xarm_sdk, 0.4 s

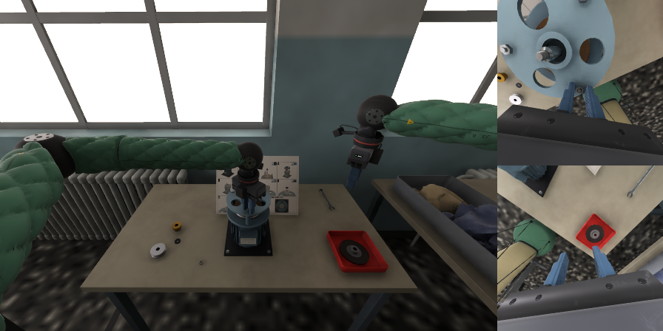R 634 -329 372, 0 0 -100, 77 -64 0, 46. L 649 -2 239, 0 0 -100, -66 -75 0, 20. Base. Head 0 30. Camera 154 -4 709, 86 0 -51, 0 -100 0
right.set_servo_cartesian([634.1, -329.0, 371.7, -179.9, 0.0, 50.0])
right.set_gripper_position(358)
left.set_servo_cartesian([648.5, -1.9, 239.3, 179.9, 0.1, -41.5])
left.set_gripper_position(157)
base.move(0.0, 0.0, 0.0)
head.move(0.0, 30.1)

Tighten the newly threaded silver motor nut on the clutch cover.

right.set_servo_cartesian([634.0, -328.6, 371.8, -179.9, 0.0, 50.0])
left.set_servo_cartesian([648.5, -1.4, 239.7, 180.0, -0.1, 8.2])
head.move(-0.1, 30.2)
